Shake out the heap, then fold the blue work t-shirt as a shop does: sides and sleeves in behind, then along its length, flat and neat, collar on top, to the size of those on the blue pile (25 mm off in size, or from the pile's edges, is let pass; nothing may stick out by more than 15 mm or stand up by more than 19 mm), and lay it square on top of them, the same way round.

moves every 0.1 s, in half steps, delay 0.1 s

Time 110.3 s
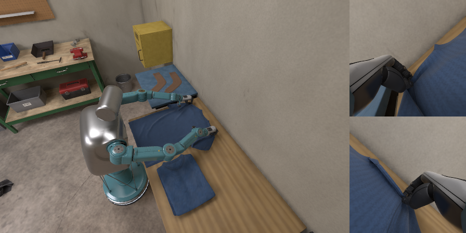C548 R577776448537592516584460537002t514540622i521556625m504557624e488731381 L537776540537591517416541464003t513461623i522446625m504441625e427731521

Rt501479501i500507499m500507500 Lt502519501i499492500m500493500
Rt500480501i500501500 Lt501517501i499498500m500497500
Rt500481501 Lt501516501
Rt500482502i500498500m500499500 Lt501516502
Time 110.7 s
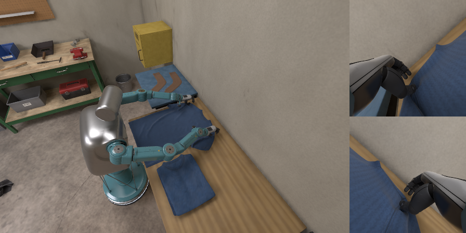C548 R578775448537591517584459537030t516527622i521572625m504572625e488731381 L537775540537591516416541464030t516474622i521428625m504429625e427731521

Rt500483502
Rt500483503 Lt500514503
hold
hold
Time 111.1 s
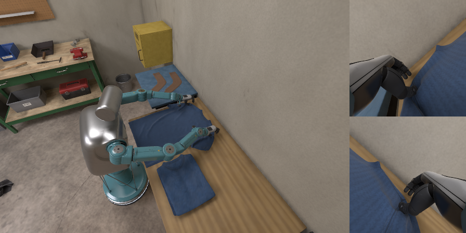C548 R578775448537591517584459537033t516523623i522571625m504571625e488731381 L537775540538591516416541464033t516477623i521429625m504429625e427731521

Rt500484502
Lt499514502
hold
Rt499484502
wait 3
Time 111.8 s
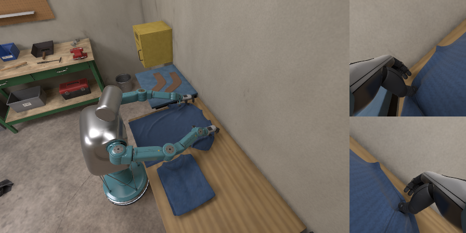C548 R577774448537591517584459537033t515523625i522571625m504571625e488731381 L537774540538591516416541464033t516477625i521429625m504429625e427731521

L500518503t499514501
R506518498499502498500 L503514508
R512512499t499483501 L507510510502498499500
R512506499499502498500 L507502510
R509500498 L505496509502500499500
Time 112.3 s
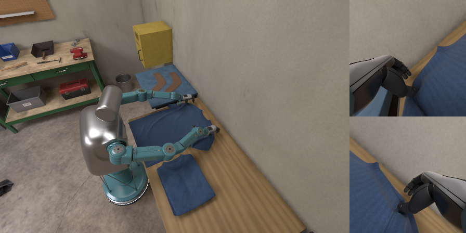C548 R579773449538591517584459536037t516519625i522571625m504571625e488730382 L538774541538591517417542463038t516481625i521429625m504429625e428730520

R505488496t498490500e504486495 L502484509500500500500t497507500
R504474495498500501500t498493499 L499470506500500503500t497503500
R499458496497500502500t498499499 L496456501500500503500t498497500
R495450496498500504500t500510499 L493450500498500504500t501491499e493468518
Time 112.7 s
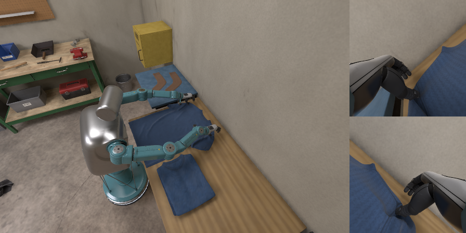C548 R580769448537591516584459536047t514509625i522571625m504571625e489726381 L538769542537591517416541463045t514488625i521429625m504429625e427727522

R495446494498500504500t501513499 L493446500498500504500t501490499e493464518
R494448492498500504500 L490448497498500507500
R491450492496500511500 L488452497496500511500
R487452490494500515500 L484452495493500513500
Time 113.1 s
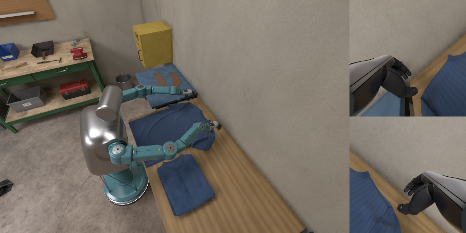C548 R578760447535592514585462537036t515520624i522571625m504571625e490722378 L537759542534593516415538463035t515479625i521429625m504429625e426722525

R477454487493500518500t500501500 L477454490492500516500
R469456483493500518500 L469456489493500518500
R461456482492500516500 L461454485493500518500
R456456479492500516500 L454454483492500516500
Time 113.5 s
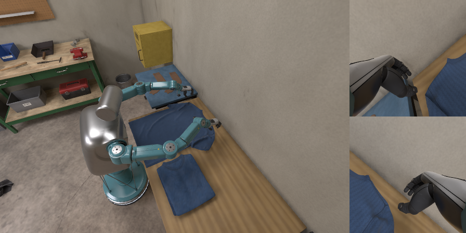C548 R573749443523597510589475538034t515522624i521571625m504571625e491714374 L530748540522597511411525461034t515478625i521429625m504429625e425713528

R448456475492500519500e502466466 L446456479491500517500
R440456471492500519500e501466462 L439456476491500517500
R433456468492500519500e498470458 L431456472492500519500
R429456466493500518500e497474457 L426458469492500519500
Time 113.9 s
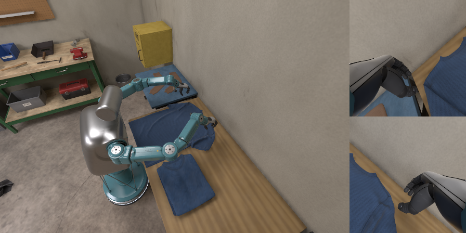C548 R560739438511599504591488539034t515522624i521571625m504571625e491708366 L518739535511599505409512460034t515478625i521429625m504429625e419708534

R422458464493500518500e496474455 L420458468492500519500
R415458462492500519500 L416458466492500519500e464470525
R411458460492500519500 L411458463492500519500e463470524
R415460462493500518500 L412462464492500516500e466476521
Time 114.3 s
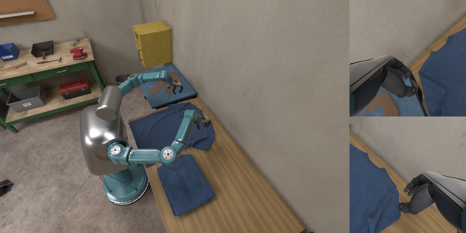C548 R543730430499600499592501540034t515522624i522571625m504571625e490702356 L500730528498600500408498460034t515478625i521429625m504429625e411702540

R445476474494500512500 L443476478496500511500e477486513
L480492493
hold
hold
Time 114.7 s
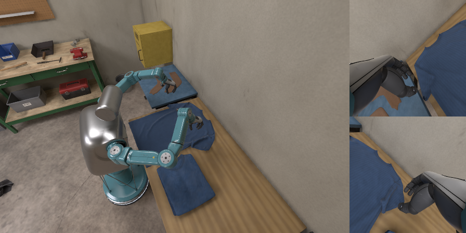C548 R533726425493600496591508540034t515522624i522571625m504571625e489700353 L490725524492600497409492460034t515478625i521429625m504429625e408700541

hold
B499500498
R500500500 B498502492
B496504484
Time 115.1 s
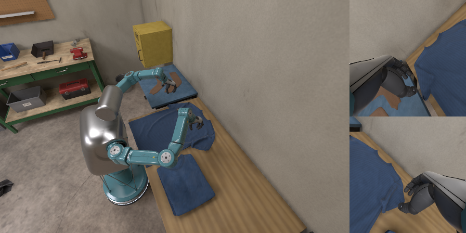C548 R533726425492600496591509539034t515522624i522571625m504571625e489700353 L490726524492600497409492460034t515478625i521429625m504429625e408700541

B494505475
B492506466
B491508458
B490510451
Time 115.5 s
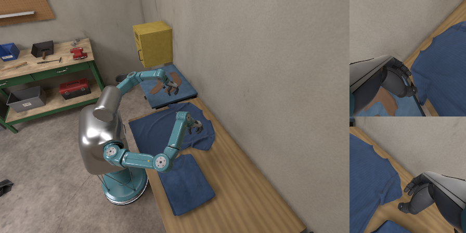C548 R531726414492600496594509533034t515522624i522571625m504571625e481700345 L495726515492600498406491467034t515478625i521429625m504429625e414700539

B488512444
B487513438
B486514433
B485515429
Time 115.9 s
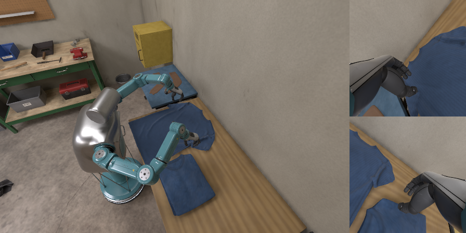C548 R520726385492600498599509514034t515522624i522571625m504571625e455700325 L505726491491600499401491486034t515478625i521429625m504429625e433700529

B484516426
B484517423
B483517421
B483517420
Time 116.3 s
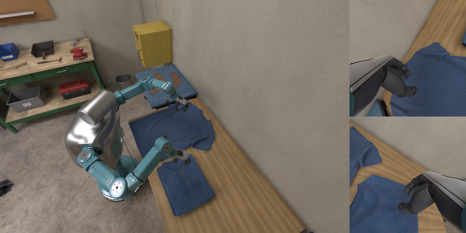C548 R503726358491600500599509493034t515522624i521571625m504571625e431700314 L510726465491600501401491506034t515478625i521429625m504429625e445700518

B483517420
B484516421
L500500500 B484516424
B485515427
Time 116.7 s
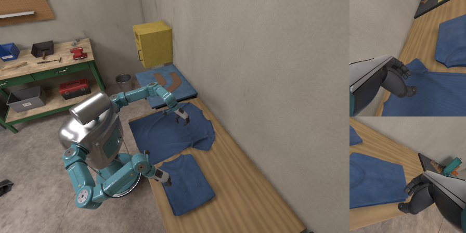C548 R472726327492600502594509466034t515522624i522571625m504571625e387700305 L509726429492600503406491533034t515478625i521429625m504429625e462700495

B486515431
B486514436
B487512441
B489510447
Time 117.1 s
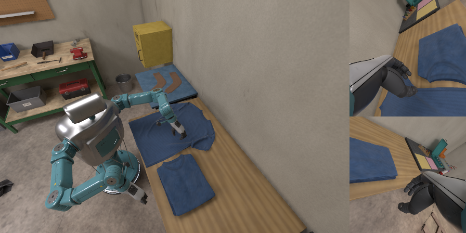C548 R444726311492600504585509447034t515522624i522571625m504571625e357700306 L501726402493600505415491552034t515478625i521429625m504429625e469700478

B490509455
B492508462
B494506470
B495504478
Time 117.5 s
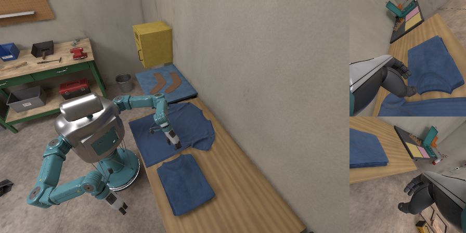C548 R425726304493600505577508437034t515522624i521571625m504571625e339700310 L493725386494600506423492563034t515478625i521429625m504429625e471700467

B497503487
hold
hold
hold
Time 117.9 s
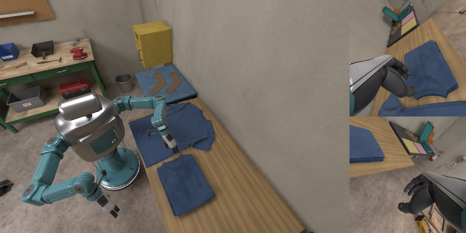C548 R420726302493600505575509434034t515522624i522571625m504571625e336700311 L491725383494600506425492566034t515478625i521429625m504429625e471700465

hold
hold
hold
R517504542499504498500t500496500i500504500m500504500 L536504518504504495500t500503500i500496500m500496500
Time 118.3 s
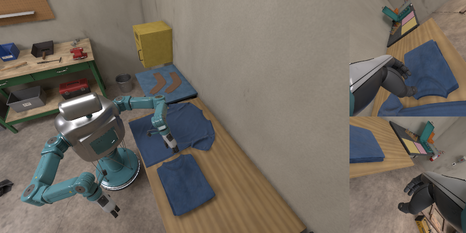C548 R420726302493600505575509434034t515522624i521571625m504571625e336700311 L491726383494600506425492566034t515478625i521429625m504429625e471700465

R532506584499510498500t500491500i500510500m500510500 L571506534506510488500t500509500i500491500m500491500
R541510602496512498500t500490500i500510500m500510500 L589512543507512487500t500510500i500490500m500490500
R540512598498512497500 L585514541507512487500
R536516593499512498500e557494524 L579516537507512487500
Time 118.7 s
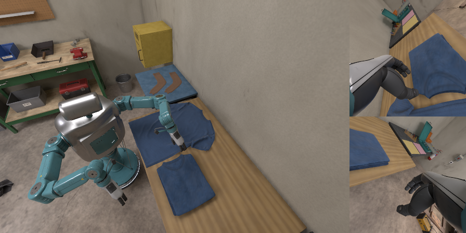C548 R428728321495600504570506428053t515513624i522581625m504581625e346700314 L507728391503599511430494571053t515487625i521419625m504419625e472702469

R535518592499510498500e558490529 L576516537506512485500
R533518588498510497500 L574520537506512485500
R531520582498512497500 L570522535506512485500
R530524578499512498500 L566524533509512485500
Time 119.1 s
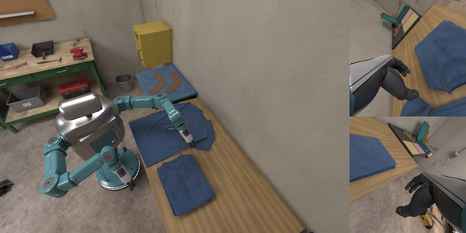C548 R434731337497600503564504424055t515512624i522581625m504582625e355699319 L521731397513598515435497576055t515488625i521418625m504418625e472704472

R529526576499510498500 L564524531509512485500
R526526573498510497500e553496543 L560526529506512485500
R525526569498512497500e544480544 L556528527506512485500e501508512
R523526563498512497500e541470547 L554528527506512485500
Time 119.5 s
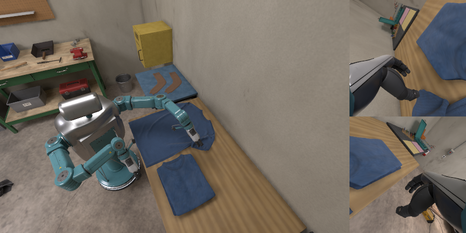C548 R440736353499600501558501418055t515512624i522581625m504582625e367699327 L535736404524595518442499581055t515488625i521418625m504418625e473707474

R521528560499510498500e538478546 L550528525507512487500
R518532557500508500500e536496543 L545534523505510491500
R517534552500508500500 L544536521504508492500
R516538551500510500500 L541538521503508490500
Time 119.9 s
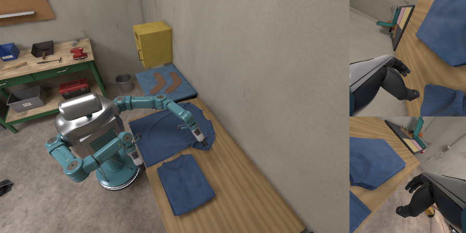C548 R444743365500600500551500414055t515512624i522581625m504582625e375695337 L546743409533592520449500586055t515488625i521418625m504418625e473708474

R515542549500510500500 L539544521504510489500
R514546545500508500500 L537546519505510491500
R513548540500508500500 L535548519504508492500
R511550537500508500500 L529552515504508492500
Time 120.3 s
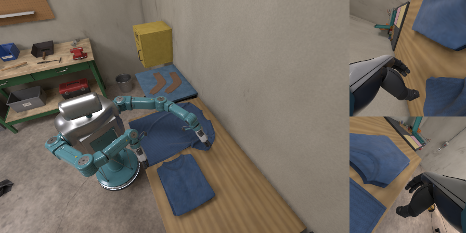C548 R448753376500600500545500411055t515512624i522581625m504582625e384702348 L555753414541589521455500589055t515488625i521418625m504418625e473714473

R510550533500508500500 L525550513504508492500
R506532521 L516532508
hold
hold
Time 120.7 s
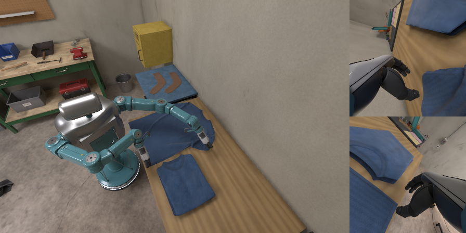C548 R449760381499600500541500409055t515512624i522581625m504582625e387706353 L559760416545587521458500591055t515488625i521418625m504418625e473717472

R500500500
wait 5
R500500497
hold
hold
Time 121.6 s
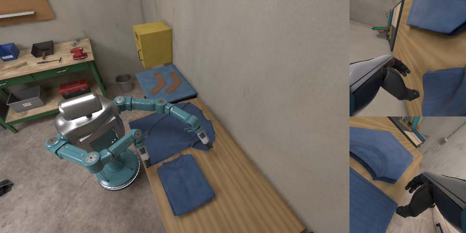C548 R449760381500600500542500409055t515512624i522581625m504582625e387706353 L559760416545587521458500591055t515488625i521418625m504418625e473717472

hold
R502524496 L501522492500502500500
R504546492499502498500 L499544483
R505554491 L499552478
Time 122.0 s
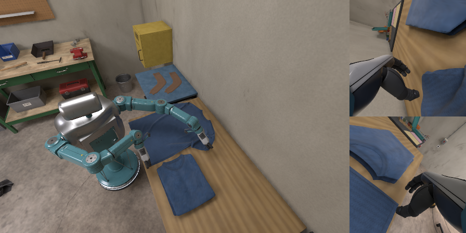C548 R449763380500600500541500409055t515512624i522581625m504582625e387707353 L559763415545587520459500591055t515488625i521418625m504418625e472718471

R504546492e500540497 L499544483
R502536496e498540497 L499536488
R500532497e496534498 L501532492
R502524499 L500524497
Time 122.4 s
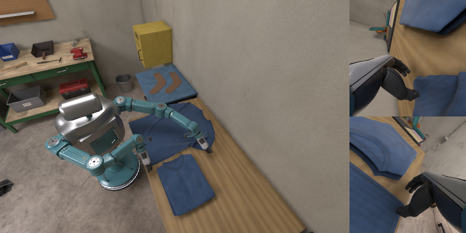C548 R450773379500600500541500409055t515512624i522581625m504582625e387717352 L559772412545587520459500591055t515488625i521418625m504418625e472723466

R500520500 L499520498
R500516500 L500516500
R500514500e497520500 L500514500
R500510500e496522498 L500510500
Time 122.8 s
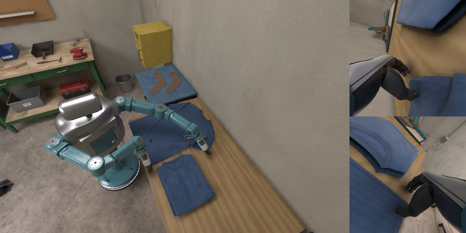C548 R450777379500600500541499409055t515512624i522581625m504582625e386720353 L559776411545587520459500591055t515488625i521418625m504418625e471724465

R500508500e497518500 L500506500
Re497514500
hold
hold
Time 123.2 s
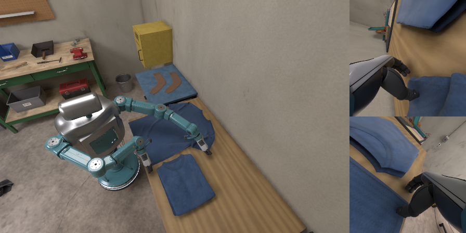C548 R450777379500600500541500409055t515512624i522581625m504582625e386722353 L559776411546587520459500591055t515488625i520419625m504418625e471725465

R498508501t500504500i500497500m500497500 L500504503t501495500i501503500m500503500
R498508504t500506500i500495500m500495500 L499504506t501493500i501505500m500505500
R496508505 L498504507m500505500
R496508505t500505500i500495500m500495500 L498504507t500495500i500505500m500505500
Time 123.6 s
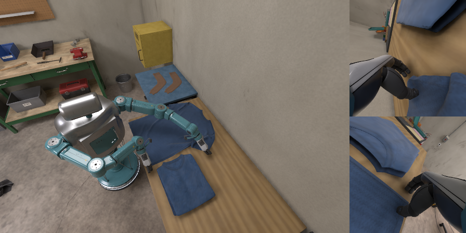C548 R450777379500600500541500409048t515515624i522577625m504578625e386722353 L559776412546587520459501591046t515483625i521421625m504422625e471725466

R496508505t500504500i500495500m500495500 L498506507t500496500i500505500m500505500
R496508505t500504500i500495500m500495500 L498506507t500496500i500505500m500505500
R496508505i500495500m500495500 L499504508t500496500i501505500m500505500
R498508504t500503500i500495500m500495500 L499504508t500496500i501505500m500505500
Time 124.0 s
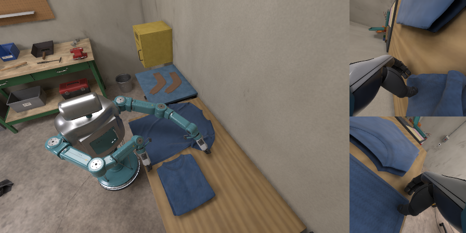C548 R450777380500600500541500409039t515519624i521572625m504572625e386723353 L558776413546587520459501591038t515479625i520424625m504428625e471725468

R498508504t500503501i500495500m500495500 L499504508t500496500i500505500m500505500
R496508505t500503501i500495500m500495500 L498506507t500495500i500505500m500505500
R496508505t500503500i500495500m500495500 L499506508t500495500i500506500m500505500
R496510505t500504500i500495500m500495500 L499506508t500495500i501506500m500505500
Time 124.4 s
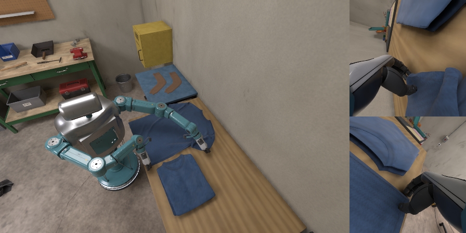C548 R449777381500600500541500409028t515523624i521566625m504566625e386723353 L558776414546587520459501591028t516474625i521428626m504434625e471725470

R496510505t500504500i500495500m500495500 L499506508t500495500i501506500m500505500
R496510505i500495500m500495500 L499506508t499495500i500507500m500505500
R498510504t500503501i500495500m500495500 L499506508t499495500i500507500m500505500
R498510504t500503501i500495500m500495500 L498506507t500495500i500508500m500505500
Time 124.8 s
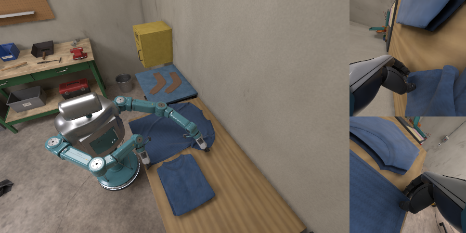C548 R449777383501600500541500409016t515528624i521559625m504559625e387723354 L557776415546587520459501591015t515467625i521434626m504441625e472725472

R496510505t500503501i500495500m500495500 L498506507t500495500i500508499m500505500
Rt500504500i500495500m500495500 L499506508t500495500i500508499m500505500
R497510502t500504500i500494500m500495500 Lt500495500i500508499m500505500
Rt500505500i500494499m500495500 Lt500494500m500505500
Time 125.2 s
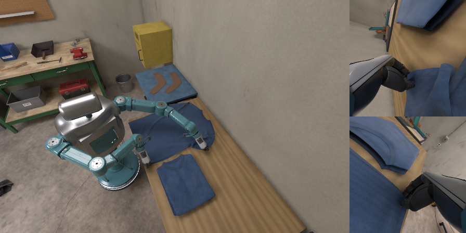C548 R448777384501600500541500409007t515532624i522554626m504554625e387723354 L557776416546587520459501591003t515462625i521442626m504446626e472725473

Ri500493498m500494500 Lt500493500i501506500m500506500
Rt501500500m500494500 Lt500493499i500507499m500506499
Rt501515495i498490496m501494497 Lt500495499i500508499m500505499
Rt503530488i497480491m501490494 Lt500497498i500509497
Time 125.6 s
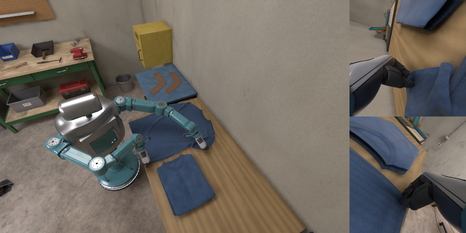C548 R448776384501600500541500409001t515533625i522549625m504549626e387723354 L557776416546587520459501591000t515461626i521445627m504450627e472725474

Rt505540479i496474485m501487491 Lt502480493i499513495m501507496
Lt504465485i498521490m501512493
Rt505540479i497474485 Lt506454476i497528485m501515491
hold
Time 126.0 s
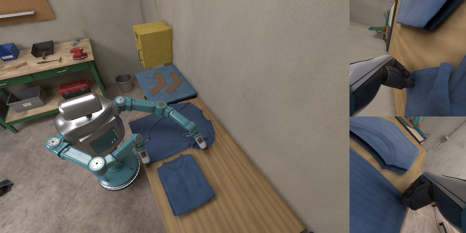C548 R448777384501600500541500409000t515535624i521548625m505550626e387723354 L557776416546587520459501591000t515460626i521447626m505451627e472725474

hold
R500502500501500502500m500485491 L502490503
R500492503504500502500 L503474508
R496484505504500502500 L503462510t505459478i497527486m501515491
R493478508504498502500 L498460514502500499500t504466484i498522489m501512493e503476520
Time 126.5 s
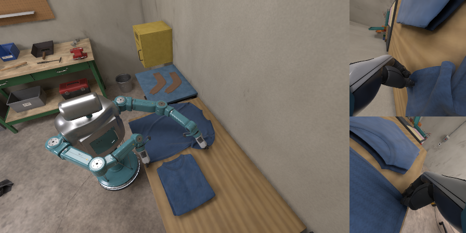C548 R448776384500600502541502409000t515536624i521548625m504550626e387723354 L557773417545587520459500591000t515460626i521446626m504451627e472723475

R495480509504498502500 L496462518t503473489i498517492m501509494
R495482509505500504500e503484500 L496464518t502477491i498515494m501508496
R496480511505500504500e504480502 L494464522
R494480512505500504500e503478500 L494462528
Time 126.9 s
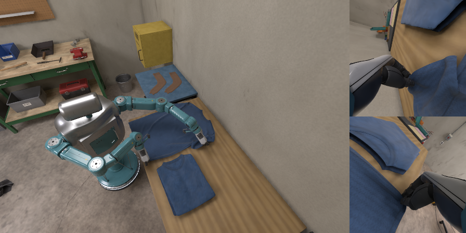C548 R447771386498600505541505409000t515536624i521548625m504550626e387719354 L556765421546586521459500591000t515460626i520445627m504451626e472719481

R492480516505500504500e501478502 L490460533
R492480516507500502500e503478500 L486460538
R492482519508500504500e501480502 L486464544
R490484520506500505500e502482503 L485470547
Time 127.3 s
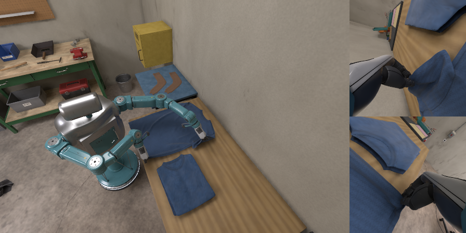C548 R445767390496599509541510409000t515536624i521548625m504550626e387715354 L554756428546586521459500591000t515460626i521445627m503451626e471716490

R490488520506500505500e501484504 L485476549
R490492520507500502500e502486503 L485486549501500502500
R490496520507500502500e502486503 L484494548
R489498521508500504500e502488503 L481500547502500503500
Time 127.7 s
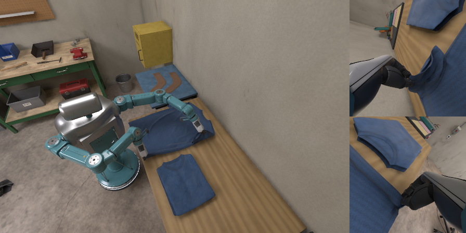C548 R443765394493599514541516410000t515536624i521548625m504550626e388712355 L551752439546586521459499591000t515460626i521445627m503451626e468714501

R490498523508500504500e502488506 L481500550504500502500
R490498523507500502500e502490506 L481500550504500502500
R490500520505500504500 L479500551
R490500520505500504500 L479502551502500503500
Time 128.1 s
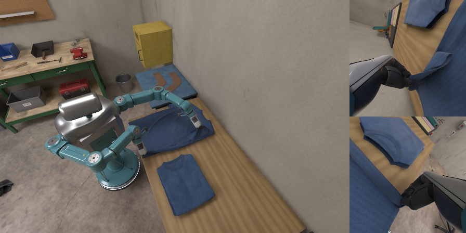C548 R441764399491598519541521411000t515536624i521548625m504550626e388710356 L547752448545586523459497591000t515460626i521446627m503451626e465714508

R491500522507500502500e502498506 L481500550504500502500
R490500523507500502500e502492506 L481502547504500502500
R490502520507500502500e502490506 L480506546504500502500
R490504520505500504500e502492506 L480510546504500502500
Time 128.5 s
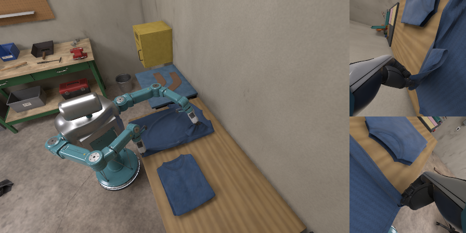C548 R438764404489597523540526412000t515536624i521548625m504550626e389709357 L542752460544586525459494591000t515460626i521446627m503451626e459712518

R490508520505500504500e502498506 L480514543504500502500
R490510520505500504500 L480520543502500503500
R492510519507500502500 L482524542502500503500
R492512519507500502500 L483526541504498502500
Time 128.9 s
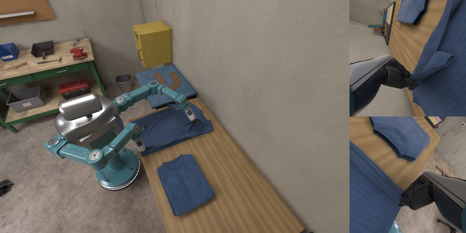C548 R436766408487595527539530413000t515536624i521548625m504550626e389709358 L538755469543586527459492591000t515460626i521446627m503451626e454712525

R492512519505500504500 L482524536
R492512516504500502500 L484524535504500502500
R494510515504500502500 L486522534
R493510513 L486522531
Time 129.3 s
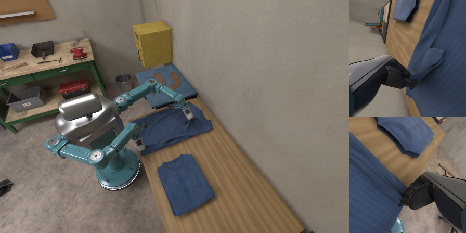C548 R435768412486594531539534414000t515536624i521548625m504550626e390712360 L535760477542586530459489591000t515460626i521446627m503451626e450711529

R494510512503500500500 L486522528501500502500
R494512512503500500500 L488522527
R494512512 L488522527504500502500
R494510512501500502500 L488522524
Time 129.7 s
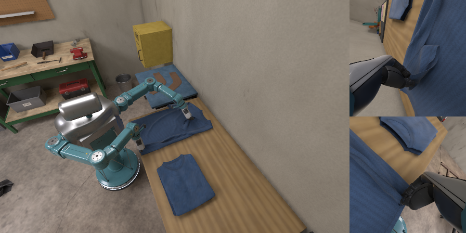C548 R434770414485593533539536415000t515536624i521548625m504550626e390713360 L532764482541586530459488590000t515460626i521446627m503451626e447710532

R496510511503500500500 L490522523
R496510508503500500500 L490522520501500502500
R496508505 L494514512
hold
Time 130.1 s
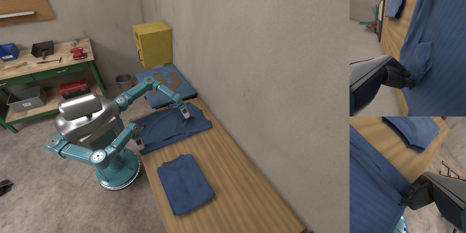C548 R432772417485593534538537415000t515536624i521548625m504550626e390715361 L530769487541586532459486590000t515460626i521446627m503451626e445709534

hold
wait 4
L500502500
L498508504496500498500
L496512508492500496500
